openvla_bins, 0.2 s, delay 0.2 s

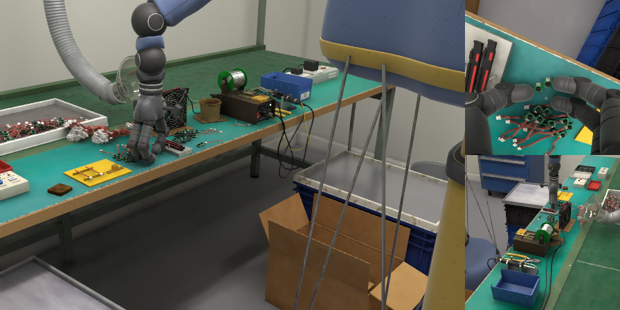R -219 5 1480, -5 94 35, -36 31 -88, 24, tips 0 -24 158, 15 23 160, -15 23 160. Camera 574, 4 -93 -37

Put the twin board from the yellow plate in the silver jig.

129 128 128 128 128 128 21 128 131 128 128 126 128 128 126 128
